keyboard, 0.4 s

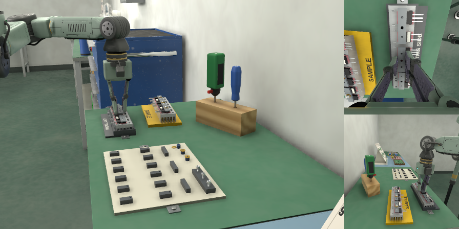R -172 310 1070, 0 100 0, -97 0 -25, 16. Base. Camera 1130, 0 30 95, 100 1 0

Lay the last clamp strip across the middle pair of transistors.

> f1 z10
